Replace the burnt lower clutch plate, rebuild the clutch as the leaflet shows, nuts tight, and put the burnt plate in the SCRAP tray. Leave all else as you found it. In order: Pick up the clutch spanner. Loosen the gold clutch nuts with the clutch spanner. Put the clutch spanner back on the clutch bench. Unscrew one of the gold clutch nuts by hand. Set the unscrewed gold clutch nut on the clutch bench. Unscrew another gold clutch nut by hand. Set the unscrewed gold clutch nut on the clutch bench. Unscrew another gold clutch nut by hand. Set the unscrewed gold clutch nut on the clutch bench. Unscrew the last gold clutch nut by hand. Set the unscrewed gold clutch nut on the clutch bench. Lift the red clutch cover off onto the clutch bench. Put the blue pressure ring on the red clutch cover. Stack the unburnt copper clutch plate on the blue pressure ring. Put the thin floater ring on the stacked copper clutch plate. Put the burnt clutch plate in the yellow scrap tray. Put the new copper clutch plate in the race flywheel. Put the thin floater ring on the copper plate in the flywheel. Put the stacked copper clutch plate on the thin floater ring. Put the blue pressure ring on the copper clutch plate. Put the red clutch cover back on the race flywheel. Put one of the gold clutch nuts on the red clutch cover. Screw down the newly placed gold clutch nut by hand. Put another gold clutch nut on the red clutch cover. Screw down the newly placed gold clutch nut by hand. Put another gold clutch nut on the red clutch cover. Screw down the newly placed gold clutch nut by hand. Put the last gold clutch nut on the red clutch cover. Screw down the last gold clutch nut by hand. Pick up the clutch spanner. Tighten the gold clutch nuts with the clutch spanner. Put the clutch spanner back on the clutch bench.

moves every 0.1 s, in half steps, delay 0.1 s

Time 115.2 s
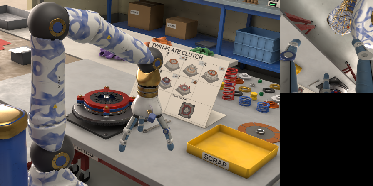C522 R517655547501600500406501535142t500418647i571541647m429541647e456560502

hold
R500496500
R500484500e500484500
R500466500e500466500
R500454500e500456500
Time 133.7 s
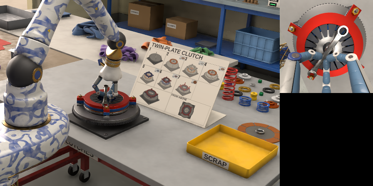C522 R479675675489599512599510512008t500481633i507504633m493504633e443554630

R504500489
R504500489
R505500490
R505498490
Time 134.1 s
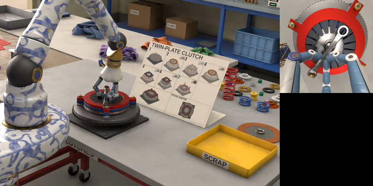C522 R479675672489599512599510512008t500481633i507504633m493504633e444554629

R504498489
R504500489
R503500492
R500498500
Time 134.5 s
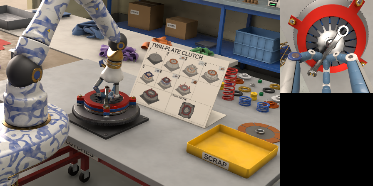C522 R480675671489599512599510512008t500481633i507504633m493504633e444553628

R498498501
hold
hold
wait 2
R500504500497500500500
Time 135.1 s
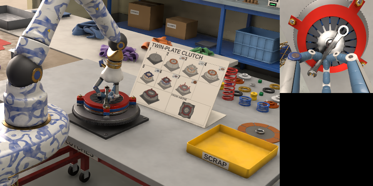C522 R480675671489599512599510512008t500481633i507504633m493504633e444553628

R501506502493500498500
R500508503492500497500
R498506501495500497500
Rt500503498i499499498m501499498
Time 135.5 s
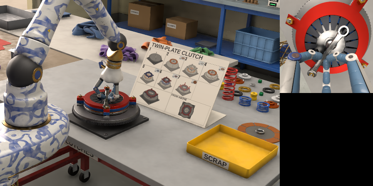C522 R480677671490599508599509512008t500481633i507504633m493504633e444555630

Rt500500499i506503499m493504499
R500500500t500498500i511506500m488506500
Rt500497500i512506500m488507500
Ri509505501m492504501
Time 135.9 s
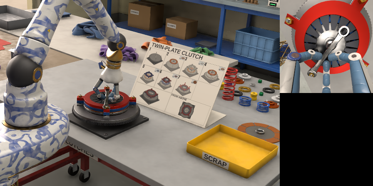C522 R480677671491599507599509512019t500480633i514508632m486508632e443555631

Ri504502500m497502500
hold
hold
R499504498499502496500
R497506497499504493500
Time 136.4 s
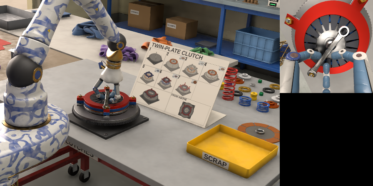C522 R480677671491599507599508511028t500478633i519511632m481511632e443555631

R496508498499504490500
R496506498501504492500
R499504498
hold
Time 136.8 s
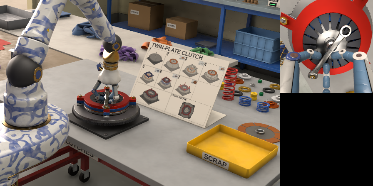C522 R479678671497600507600503508028t500478633i519511632m481511632e441555632

R500500500499500498500m499500501
hold
hold
R502500499500502500500m499500501
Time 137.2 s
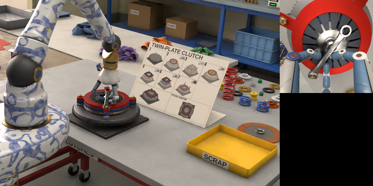C522 R479678671498600507600502508028t500478633i519511632m481511632e440555632

R502500499499504498500t500503500i498499500m502499501
R500498500t500505500i496498500m504498500
Rt500505500m504498500
Rt500504500i496498500m504497500
